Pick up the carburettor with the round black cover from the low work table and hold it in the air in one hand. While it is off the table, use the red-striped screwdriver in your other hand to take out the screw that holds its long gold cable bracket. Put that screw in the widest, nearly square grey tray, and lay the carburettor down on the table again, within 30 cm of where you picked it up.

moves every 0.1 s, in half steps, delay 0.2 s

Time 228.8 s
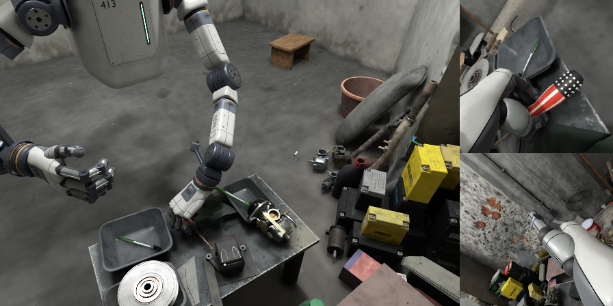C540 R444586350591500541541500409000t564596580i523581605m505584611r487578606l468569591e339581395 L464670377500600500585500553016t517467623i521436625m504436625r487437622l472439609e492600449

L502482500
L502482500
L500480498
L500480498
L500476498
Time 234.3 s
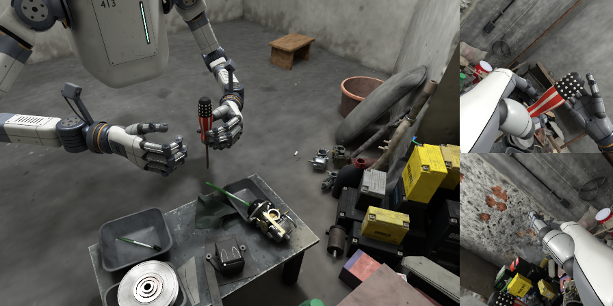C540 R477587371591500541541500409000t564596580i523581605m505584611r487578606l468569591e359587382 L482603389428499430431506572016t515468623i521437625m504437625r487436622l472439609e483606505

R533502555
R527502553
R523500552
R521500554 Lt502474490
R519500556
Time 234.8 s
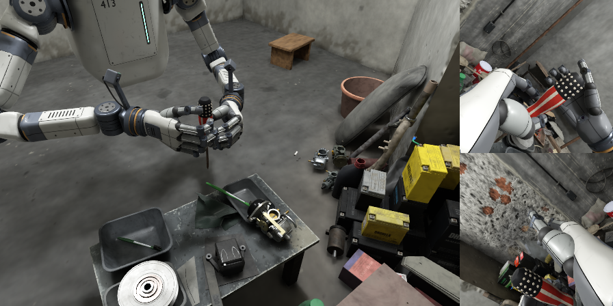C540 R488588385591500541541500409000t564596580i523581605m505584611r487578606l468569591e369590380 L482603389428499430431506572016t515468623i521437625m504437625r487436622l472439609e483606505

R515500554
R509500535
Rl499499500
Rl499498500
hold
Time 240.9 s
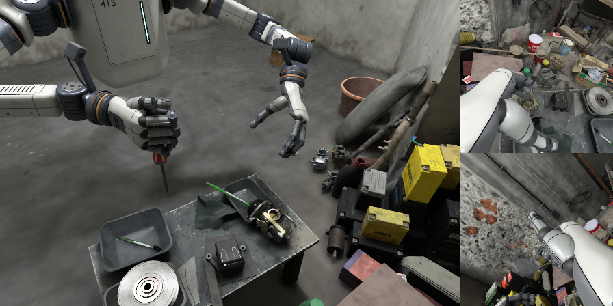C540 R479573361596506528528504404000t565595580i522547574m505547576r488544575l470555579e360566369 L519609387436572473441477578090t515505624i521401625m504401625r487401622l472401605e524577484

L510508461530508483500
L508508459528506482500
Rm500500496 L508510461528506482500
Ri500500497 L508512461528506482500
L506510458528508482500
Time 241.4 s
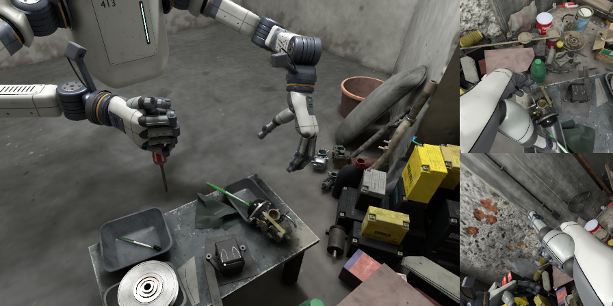C540 R479573361596506528528504404000t565595580i522546574m505546576r488544575l470555578e360566369 L523611378449586499442466574090t515505624i521401625m504401625r487401622l472401605e524573461

Rl500499499 L506510458528508482500
L506512458528506484500
L505512462526506484500
Rm500500496 L505510466523506486500
L504508476517504487500
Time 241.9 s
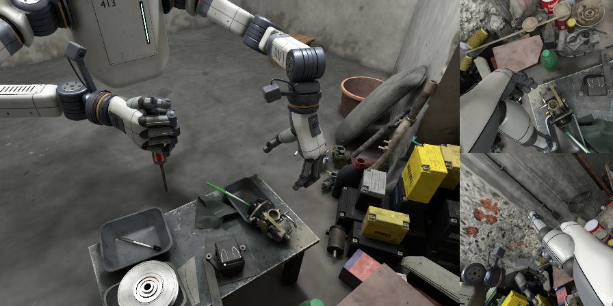C540 R479573361596506528528504404000t565595580i522546573m505546575r488543575l470554578e360566369 L525614367464590526440456568090t515505624i521401625m504401625r487401622l472401605e513564436

L503504490509502493500
hold
hold
hold
R500502500 L500504500
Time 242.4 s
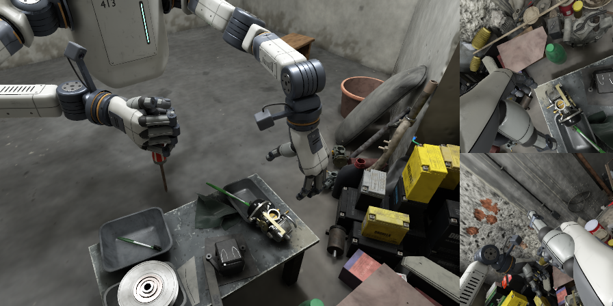C540 R479573361596506528528504404000t565595580i522546573m505545575r488543575l470554578e360566369 L526615364471589536439454565090t515505624i521401625m504401625r487401622l472401605e505559427

R500510500e500510500 L500512500e500510500
R500524500e500524498 L500526500e500524500
R500538500e500538498 L500538500e500538500
R500548500e500546500 L500548500e498544500
R500548500e500546502 L500548500e498544498
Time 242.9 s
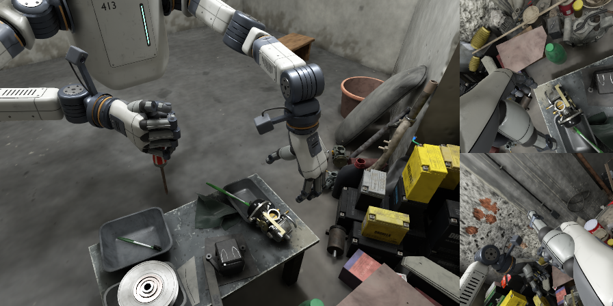C540 R479577361596506528528504404000t565595580i522546573m505545575r488543575l470554578e360571369 L526619364471589536439454565090t515505624i521401625m504401625r487401622l472401605e505564427

R500546500e500544500 L500546500e498542498
R500542500e500540500 L500540500e500540500
R500538500e500536500 L500536500e500538500
R500534500e500534498 L500534500e500536500
R500538500e500536498 L500538500e500538500
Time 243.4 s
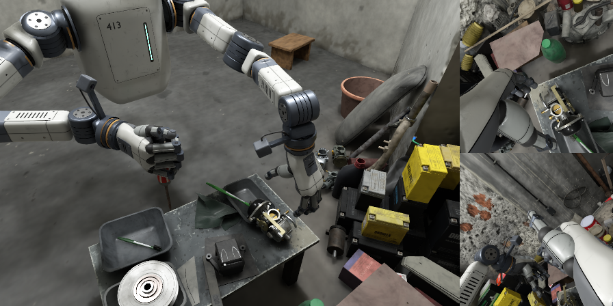C540 R479589361596506528528504404000t565595580i522546573m505545575r488543575l470554578e360583370 L526632364471589536439454565090t515505624i521401625m504401625r487401622l472401605e505575427

R500540500e500540500 L500542500e500540500
R500536500e500538500 L500538500e500538500
R500534500e500536498 L500534500e500536500
R500536500e500536498 L500534500e500536500
R500530500e500532498 L500530500e502536500
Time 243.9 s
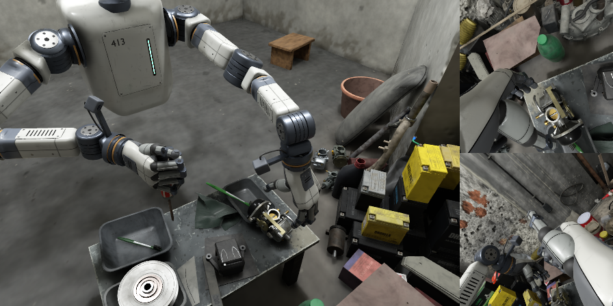C540 R479599361596506528528504404000t565595580i522546573m505545575r488543575l470554578e360593370 L526642364471589536439454565090t515505624i521401625m504401625r487401622l472401605e505585427

R500516500e500518496 L500516500e504524500
Re500506498
hold
hold
hold
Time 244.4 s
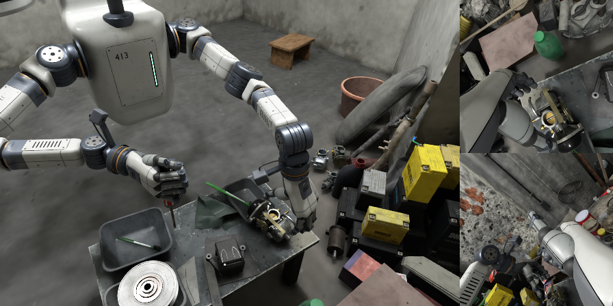C540 R479604361596506528528504404000t565595580i522546573m505545575r488543575l470554578e360598369 L526647364471589536439454565090t515505624i521401625m504401625r487401622l472401605e506590427

L500506500
L500532500500498500500t500503500i500496500m500497500r500496500l500497499
L500556502502498500500
L498558504502498500500
L498544504
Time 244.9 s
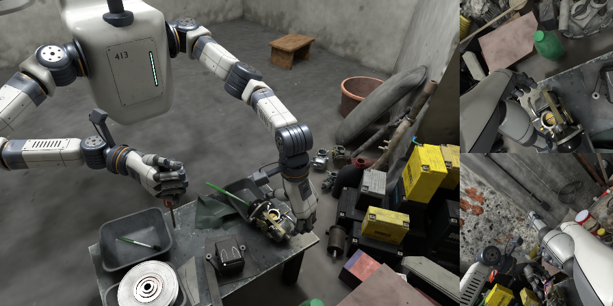C540 R479604361596506528528504404000t565595580i522546573m505545575r488543575l470554578e360598369 L526652364471589536439454564093t515507624i522399625m504399625r487399622l472400605e503592426

L498534504500500500500
L498528504
L497528506502500500500
L497524506
L498514504
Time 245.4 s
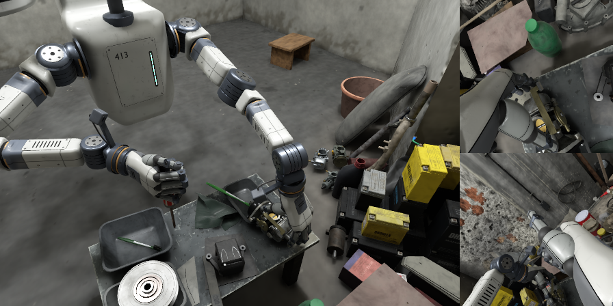C540 R479604361596506528528504404000t565595580i522546573m505545575r488543575l470554578e360598369 L526662365470588536438453563096t515509624i522397625m504398625r487397622l472400605e500595425

hold
hold
hold
Li499507500m500506500r500504500l500505502
hold
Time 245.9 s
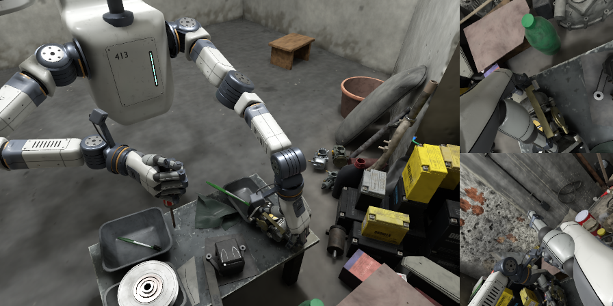C540 R479604361596506528528504404000t565595580i522546573m505545575r488543575l470554578e360598369 L525664366470588537439452563096t515509624i522397625m504398625r487397622l472400605e500596425

Lr500504500l500505502
Li500505500m500506500r500504500l500506502
Li500506500m500501500r500504500l499506501
Li500506500r500504500l499504500
Li500506500r500505500l499500499
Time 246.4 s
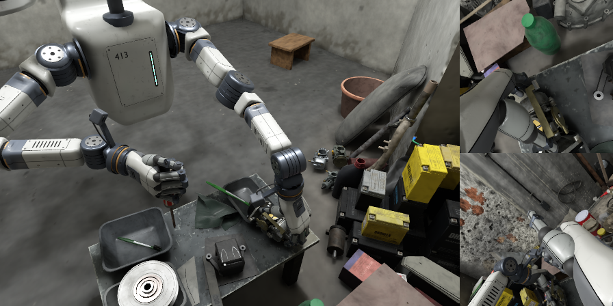C540 R479604361596506528528504404000t565595580i522546573m505545575r488543575l470554578e360598369 L525664366470588537439452563089t515510624i521408625m503404625r487403622l473414610e500596425

Li500506500r500505500l499498498
Li500506500r500505500l499497498
Li500506500r500505500
Li500506500r500505500l500502499
Li500505500r500505500l500505500
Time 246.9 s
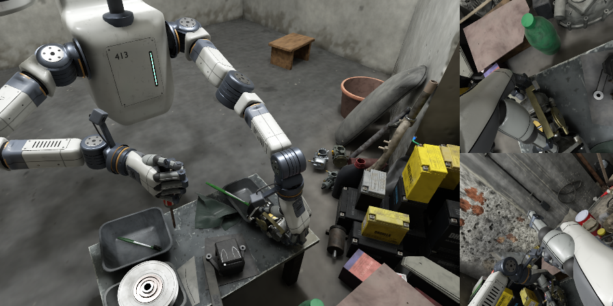C540 R479604361596506528528504404000t565595580i522546573m505545575r488543575l470554578e360598369 L525664366470588537439452563086t515510624i521416625m503403625r487410622l472415609e500596425

Lt500494501i500502500m501502500l500498500
Lt500489502i500503500m501503500l500496500
Lr500501500l500496500
Li500505500m500504500r500502500l501500500
Lt500492502i500506500l500501500
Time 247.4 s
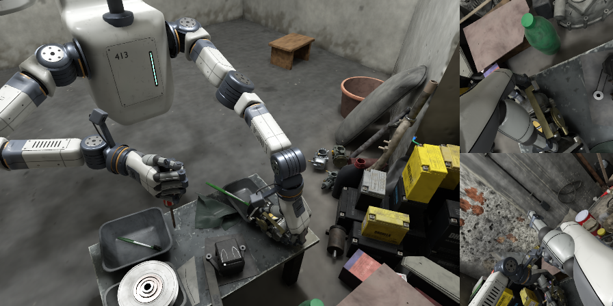C540 R479604361596506528528504404000t565595580i522546573m505545575r488543575l470554578e360598369 L525664366470588537439452563081t515506624i521418625m504404625r487415622l472414609e500596425

Lt500491502m500504500
Lt500489502i500506499
Lt500487502m500504500
Lt500486502i499507499
Lt500486503m500505501
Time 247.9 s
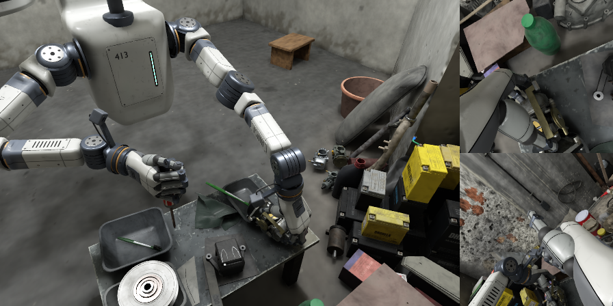C540 R479604361596506528528504404000t565595580i522546573m505545575r488543575l470554578e360598369 L525664366470588537439453563080t515506624i521419625m504405625r487417622l472415609e500596425

Lt500485503i499508500
Lt500484502i500509499m500506500
Lt500481503i500509500
Lt500480502i500510499
Lt500480502i500511499m500507500
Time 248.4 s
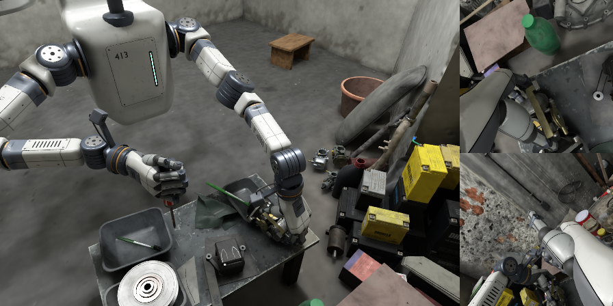C540 R479604361596506528528504404000t565595580i522546573m505545575r488543575l470554578e360598369 L525664366470588537439453563078t516505625i521419625m504405625r487417622l472415609e500596425

Lt500479502i500512499
Lt499480502i499513499m501508500r500504500
Lt499479502m501509500
Lt499478502i499514498
Lt499476502r501502500
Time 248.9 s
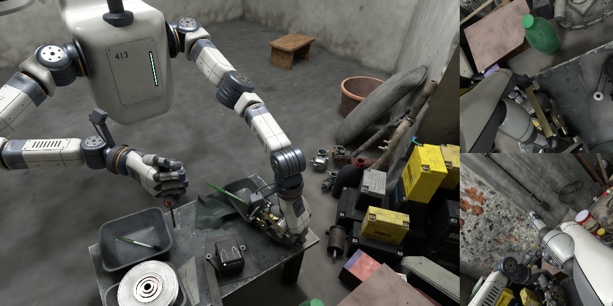C540 R479604361596506528528504404000t565595580i522546573m505545575r488543575l470554578e360598369 L525664365470588537438453563076t516503625i521419626m504405625r487417622l472415609e500596425

Lt499475502i500515498m500509500
Lt500474502m500510500
Lt500473501i499515497r500503499
Lt500472501i499516497m500510499r500504499
Lt500471501i499517497
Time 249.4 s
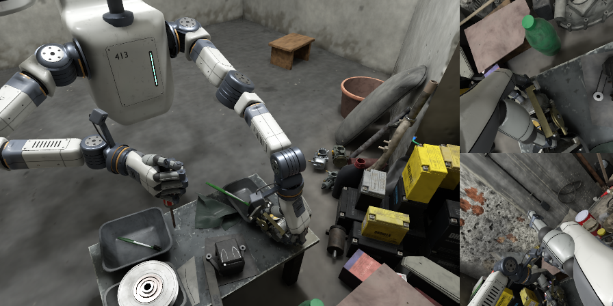C540 R479604361596506528528504404000t565595580i522546573m505545575r488543575l470554578e360598369 L525664365470588537438453563075t515502625i521420625m504406626r488417622l472415609e500596425

Lm501511499r500503500
hold
hold
hold
hold
hold
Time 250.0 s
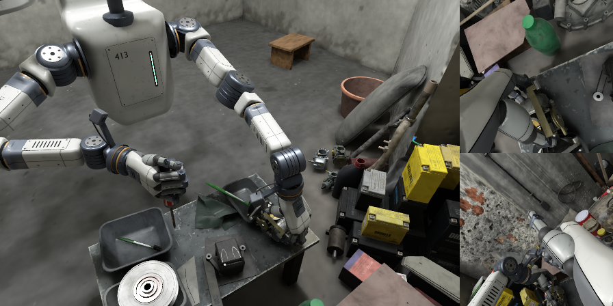C540 R479604361596506528528504404000t565595580i522546573m505545575r488543575l470554578e360598369 L525664365470588537438453563073t515501625i521420625m504406625r488417622l472415609e500596425

hold
hold
hold
hold
Lt499473501
hold
hold
hold
Lt500473501
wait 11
R500494500 L502502504t500474501e497492494
R500482500e500480500 L502490504e494482495
R500468500e500466500 L500474504e498470500
R500458500e500456500 L498456500m501512499r500501500e500456500
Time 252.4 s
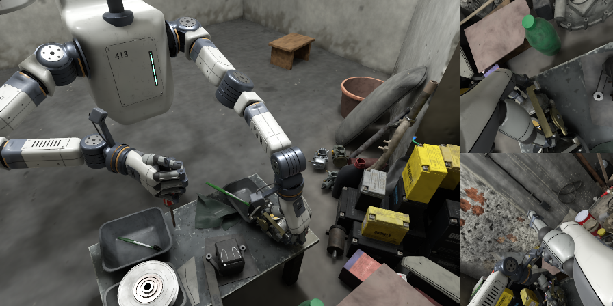C540 R479602361596506528528504404000t565595580i522546573m505545575r488543575l470554578e360596369 L526663366470588537438453563071t515499626i521420625m503405625r488418622l472415609e499594424

R500448500e500450498 L500442498m501513499e508450503
R500442500e500446498 L500436500t501477501e515454509
R498448500e498450498 L500442502r500502500e511456507
R498454500e500454500 L500452500500500502500e500454500
R500460500e500458500 L500456502e498456498
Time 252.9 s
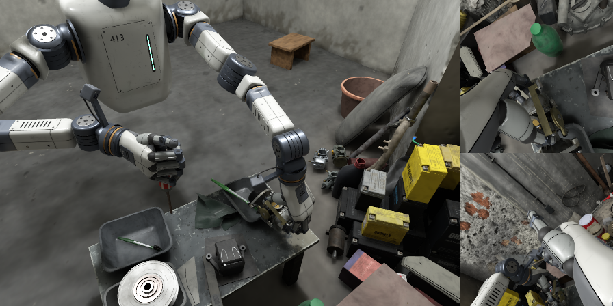C540 R479589361596506528528504404000t565595580i522546573m505545575r488543575l470554578e360583369 L525649366470588537438453563070t515497626i522421625m503405626r488418622l472415609e501583426

R500456500e500456500 L500452500t501477498i499519497m501507500r500507500l500503500e500454498
R500458502e500458500 L500452500e498454498
R500458502e500458500 L502452500r500508499e498454498
R500460500e500458500 L498454500502500500500t501476497i499519496m500508499l500502500e498456498
R500462500e500462500 L500458502e498460498
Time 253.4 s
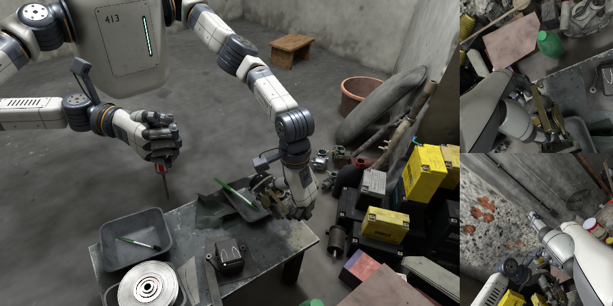C540 R479577361596506528528504404000t565595580i522546573m505545575r488543575l470554578e360571369 L525638366470588537439453563063t516495626i521423625m504411625r487419622l472418609e501571426

R500464500e500464500 L500462500t500475497i499520496m500508499r501507500l500502500e498460500
R500468500e500468500 L500468500t500473497i499521496m501509499l500503500e496462498
R500480500e500476502 L500476500e487466491
Re500488504 L498488500e487478491
Le490492497
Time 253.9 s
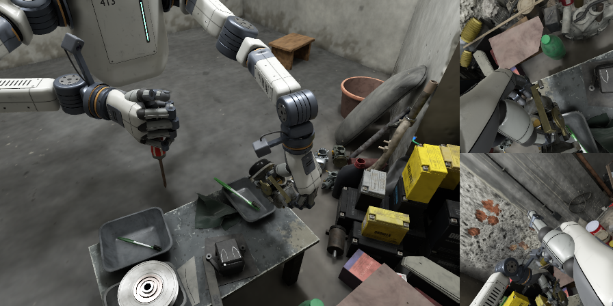C540 R479569361596506528528504404000t565595580i522546573m505545575r488543575l470554578e360562369 L526629366470588537438452563062t516496625i521425626m504413625r487421622l472421609e500561425

Lt499471497r500506499
hold
hold
L506494505500488500500
L509492507500474500500
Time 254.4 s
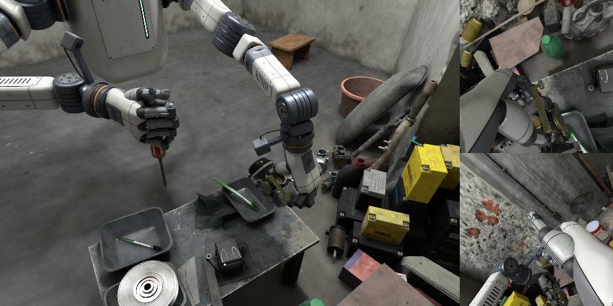C540 R479569361596506528528504404000t565595580i522546573m505545575r488543575l470554578e360562369 L525629366470588537439452563062t516496625i521425626m504413625r487421622l472422609e499560424

L513492509500468500500
L511492507500468502500
L511492509500468502500
L511492509500468500500
L511494511500470500500
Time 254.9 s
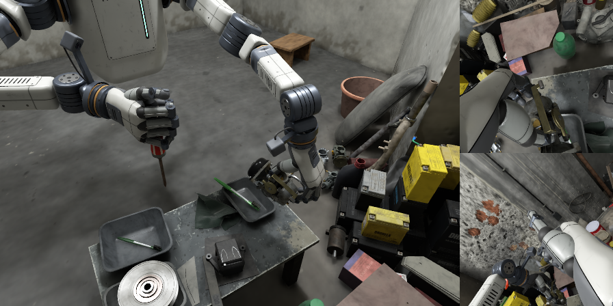C540 R479569361596506528528504404000t565595580i522546573m505545575r488543575l470554578e360562369 L528628367462588528425453547062t516496625i521425626m504413625r487421622l472422609e503562428

L509494509500470500500
L511494509500470500500
L511492509500470502500
L509492509500470502500t498472497r501506500
L509492509500468500500
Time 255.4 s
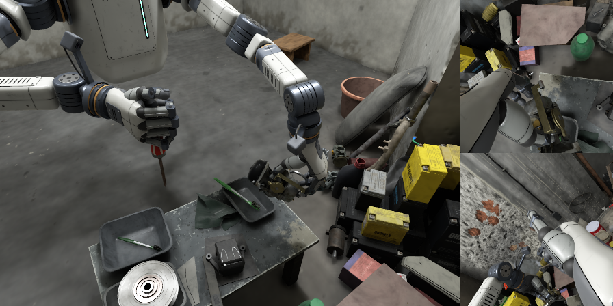C540 R479569361596506528528504404000t565595580i522546573m505545575r488543575l470554578e360562369 L530628369456588515415453524062t516496625i521425626m504413625r487421622l472422609e507564431

L511492509500468500500
L511494509500470502500
L509494509500470502500
L509494511500468500500e511496513
L509492509498468500500
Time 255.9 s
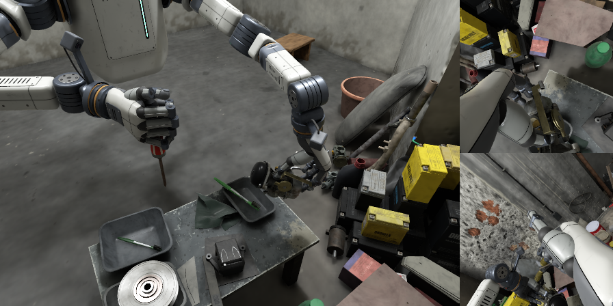C540 R479569361596506528528504404000t565595580i522546573m505545575r488543575l470554578e360562369 L533627371453588499412453496062t514496625i521425626m504413625r487421622l472422609e509565434

L509492509498470502500
L509494509500470502500
L509492509500470502500
L507492509500470500500
L509494509500468500500t501471497m500507499
